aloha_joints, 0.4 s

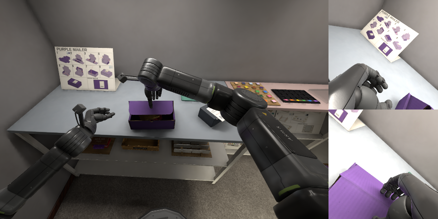R joints 86 14 -74 84 48 -91 69, 580 -15 952, -6 0 -100, 99 -11 -6, 49, tips 15 15 124, 21 79 126, 4 79 126, -13 80 122, -27 82 109. L joints 31 45 -38 121 4 -61 130, 556 186 925, 64 -63 -44, -67 -74 7, 23, tips 15 -28 124, 21 -66 126, 4 -66 125, -12 -66 121, -27 -69 109. Torso joints 254. Base. Head -8 40. Camera 114 -10 1347, 71 -11 -70, -14 -99 1
[0.545, 0.793, -0.659, 2.109, 0.078, -1.059, 2.264, 0.24, 0.015, -0.028, 0.124, 0.021, -0.066, 0.126, 0.004, -0.066, 0.125, -0.012, -0.066, 0.121, -0.027, -0.069, 0.109, 1.502, 0.252, -1.297, 1.460, 0.843, -1.595, 1.206, 0.51, 0.015, 0.015, 0.124, 0.021, 0.079, 0.126, 0.004, 0.079, 0.126, -0.013, 0.080, 0.122, -0.027, 0.082, 0.109, 0.254, 0.000, 0.000, 0.000, -0.139, 0.697]

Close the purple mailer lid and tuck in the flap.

[0.545, 0.792, -0.660, 2.109, 0.077, -1.060, 2.264, 0.24, 0.015, -0.028, 0.124, 0.021, -0.066, 0.126, 0.004, -0.066, 0.125, -0.012, -0.067, 0.121, -0.027, -0.068, 0.110, 1.492, 0.296, -1.359, 1.588, 0.723, -1.574, 1.316, 0.47, 0.015, 0.020, 0.124, 0.021, 0.076, 0.125, 0.004, 0.077, 0.125, -0.012, 0.074, 0.122, -0.027, 0.076, 0.109, 0.255, 0.000, 0.000, 0.000, -0.139, 0.697]
